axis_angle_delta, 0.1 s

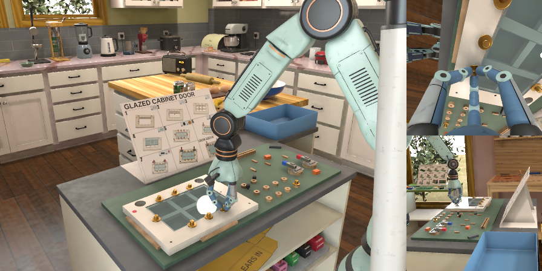R 376 137 56, 1 0 -100, 98 -21 0, 7, tips 0 -12 146, 10 6 146, -10 5 147. Base. Camera -227 728 586, 71 -60 -35, -64 -77 0

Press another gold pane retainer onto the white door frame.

position: 0.0 0.0 -0.2; gripper: 0.0; thumb: 0.0 0.6 -0.3; index: -0.8 -0.5 -0.5; middle: 0.8 -0.6 -0.5
base: 0.0 0.0 0.0
